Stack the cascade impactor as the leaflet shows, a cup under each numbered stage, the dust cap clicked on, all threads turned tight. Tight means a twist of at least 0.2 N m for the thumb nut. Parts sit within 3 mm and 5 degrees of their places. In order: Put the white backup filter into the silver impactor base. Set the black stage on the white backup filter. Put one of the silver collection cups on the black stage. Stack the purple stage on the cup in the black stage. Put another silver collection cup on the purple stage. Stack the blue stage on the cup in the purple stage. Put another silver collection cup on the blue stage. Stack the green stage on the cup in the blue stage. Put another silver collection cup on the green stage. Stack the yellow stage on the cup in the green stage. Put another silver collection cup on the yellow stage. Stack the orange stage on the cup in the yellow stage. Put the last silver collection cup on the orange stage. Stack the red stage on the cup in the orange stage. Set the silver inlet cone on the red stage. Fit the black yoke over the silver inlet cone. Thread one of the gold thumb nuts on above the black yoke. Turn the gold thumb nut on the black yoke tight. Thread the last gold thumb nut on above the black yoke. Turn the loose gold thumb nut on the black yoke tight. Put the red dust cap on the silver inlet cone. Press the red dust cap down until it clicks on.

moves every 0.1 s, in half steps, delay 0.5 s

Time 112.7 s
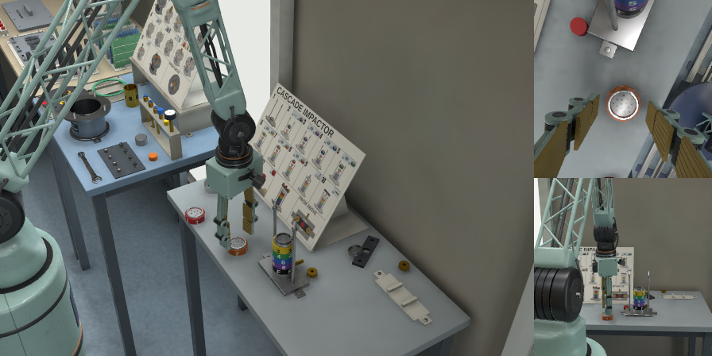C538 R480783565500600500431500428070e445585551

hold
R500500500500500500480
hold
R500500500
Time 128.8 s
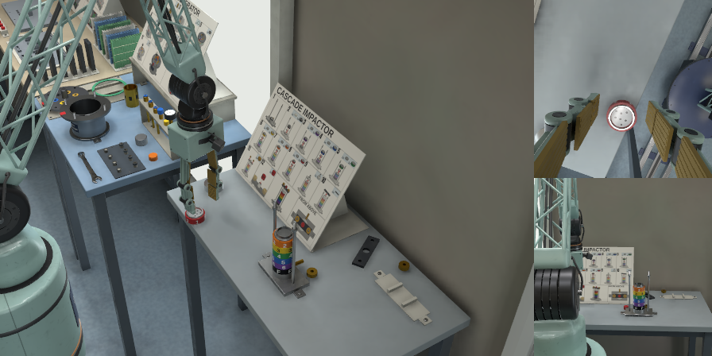C538 R453774592501600499430500428070e423577567

R502500499
hold
hold
R498512501
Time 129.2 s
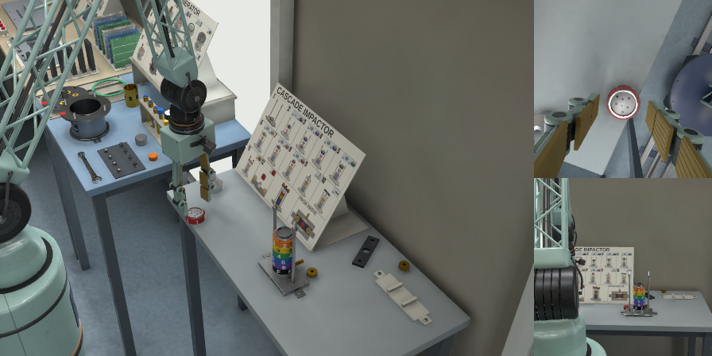C538 R449779596501600500431500428070e424581575

R498524501
R501534502
R500532500
R500528500
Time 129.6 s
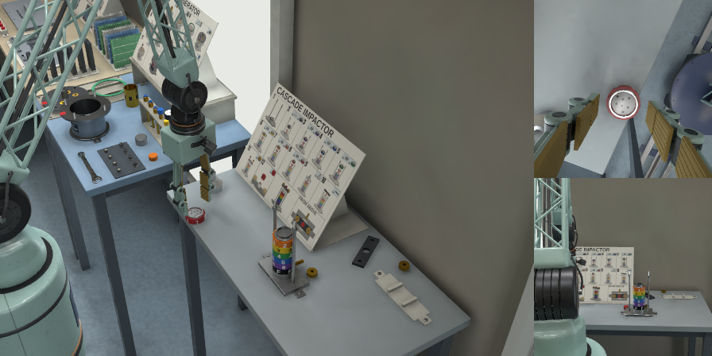C538 R449779596500600500431500428070e424581574

R500520500
hold
hold
hold
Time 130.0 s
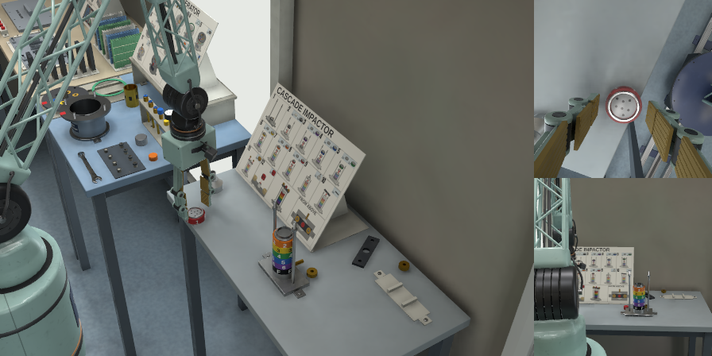C538 R449784596500600500431500428070e428584577

R500500500500500500480
hold
hold
hold
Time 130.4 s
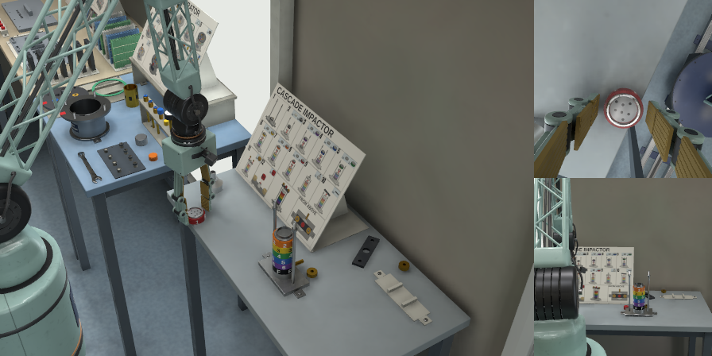C538 R449788596500600500431500428070e431588580

hold
hold
R500500500500500500494
hold
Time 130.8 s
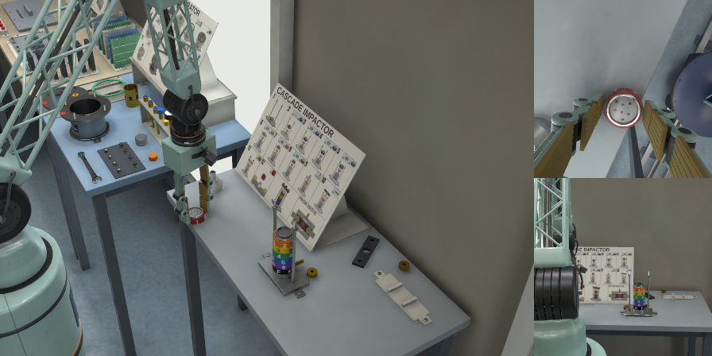C538 R449788596500600500431500428055e431587580

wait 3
R502484499
R508466500
R527446494
R551438490
R573434486
R586434481
R594438479
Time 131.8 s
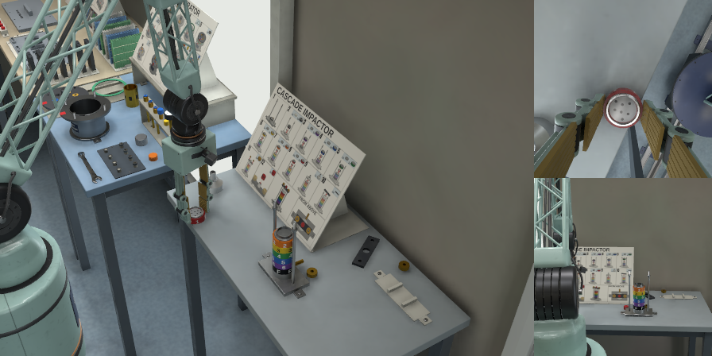C538 R449786596500600500431500428054e429585578

R595442476
R599446473
R600446471
R599450469
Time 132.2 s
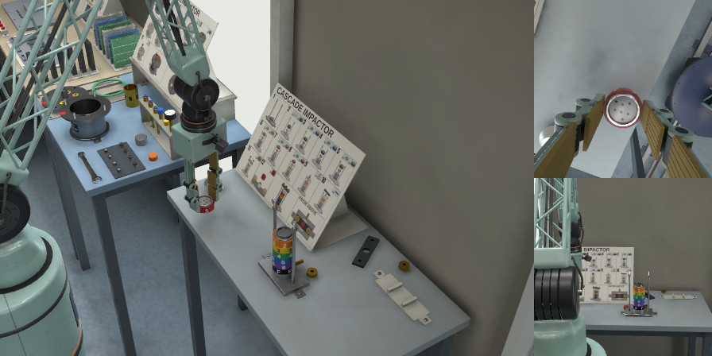C538 R458774594500600501431500428054e426579568

R596452466
R596454457
R594456454
R590460447
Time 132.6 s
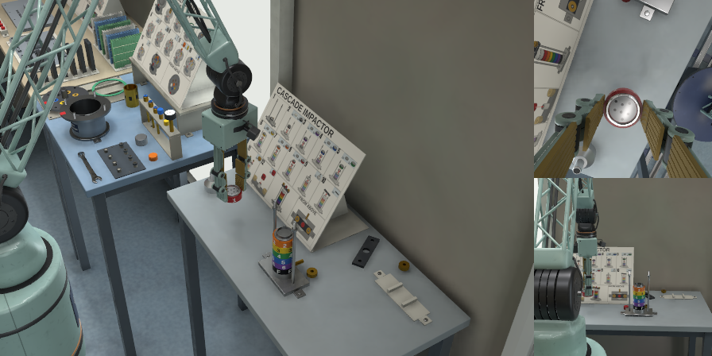C538 R481760588499600501431500428054e428575555

R584466440
R575474431
R564482423
R544496419
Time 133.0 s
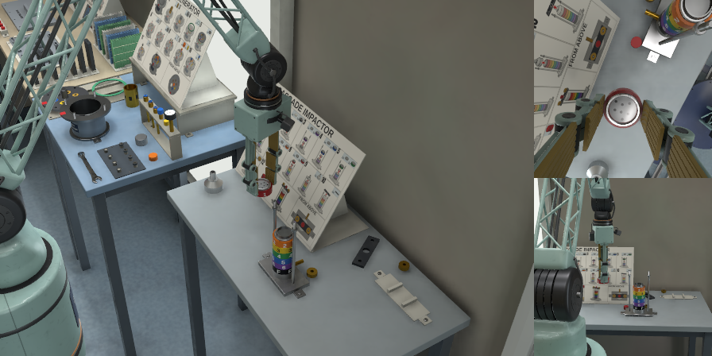C538 R498751581499600501431500428054e431575549

R522508418
R494520422
R470524430
R454520445
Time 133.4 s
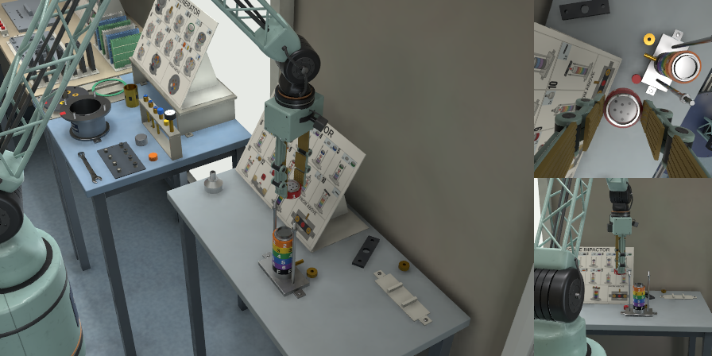C538 R517743567499600501431500428054e438577539

R449514457
R458516471
R472520484
R487514493
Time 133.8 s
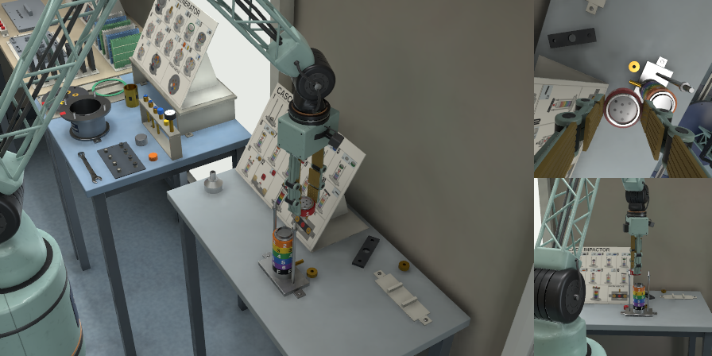C538 R521744552499600502431501428054e439577532

hold
hold
hold
R500508500
